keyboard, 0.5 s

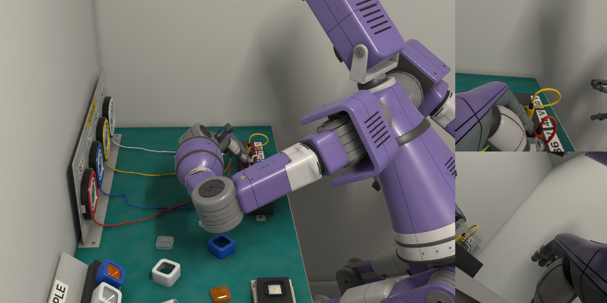R 311 932 1569, -83 34 44, -30 -94 16, 96, tips 15 -12 123, 21 106 124, 4 106 125, -13 107 122. L 69 892 1439, 70 71 8, 10 2 -99, 1, tips 18 -34 125, 16 -56 126, 7 -45 63, -10 -43 55. Base. Camera 954, 1 52 86, 100 -2 0

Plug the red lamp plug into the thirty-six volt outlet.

L> d1 f1 s1 q4 x1
